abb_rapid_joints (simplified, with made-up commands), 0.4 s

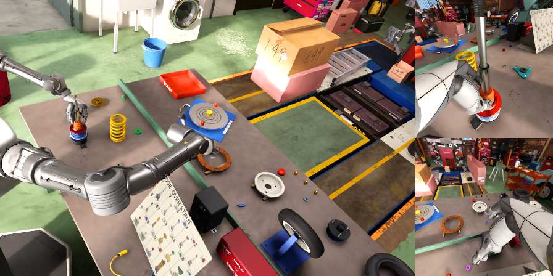R joints 42 123 -50 93 -74 43 -116, 526 -631 1238, 40 29 -87, 52 -85 -4, 104, tips 9 -10 133, 25 112 135, 7 113 135, -11 113 131. L joints 70 56 -83 108 104 -31 11, 568 62 933, -39 -31 -87, -63 78 0, 20, tips 14 -25 133, 16 -73 135, 7 -48 68, -11 -46 60. Torso joints 761. Base. Camera -357 -916 2171, 70 21 -68, 46 -86 21
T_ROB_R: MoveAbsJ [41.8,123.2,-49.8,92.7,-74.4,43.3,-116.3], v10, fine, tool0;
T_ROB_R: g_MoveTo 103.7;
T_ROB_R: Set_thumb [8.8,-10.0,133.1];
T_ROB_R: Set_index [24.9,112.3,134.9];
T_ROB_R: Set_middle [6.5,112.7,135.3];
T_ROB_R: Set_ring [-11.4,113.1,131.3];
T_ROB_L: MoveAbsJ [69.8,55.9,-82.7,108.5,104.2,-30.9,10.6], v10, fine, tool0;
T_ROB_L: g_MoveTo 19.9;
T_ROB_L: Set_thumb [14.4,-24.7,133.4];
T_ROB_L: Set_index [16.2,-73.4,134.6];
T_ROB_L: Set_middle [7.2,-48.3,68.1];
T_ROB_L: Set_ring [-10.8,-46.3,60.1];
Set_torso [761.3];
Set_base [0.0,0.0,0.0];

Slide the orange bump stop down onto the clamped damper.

T_ROB_R: MoveAbsJ [41.9,123.5,-50.0,92.9,-74.1,43.1,-116.4], v10, fine, tool0;
T_ROB_L: MoveAbsJ [69.6,56.3,-82.7,109.1,103.3,-30.7,11.4], v10, fine, tool0;
T_ROB_L: g_MoveTo 19.4;
T_ROB_L: Set_thumb [14.3,-23.6,133.5];
T_ROB_L: Set_index [15.9,-74.1,134.7];
T_ROB_L: Set_middle [7.2,-48.3,68.0];
T_ROB_L: Set_ring [-10.7,-45.5,60.8];
Set_base [0.1,0.0,0.0];
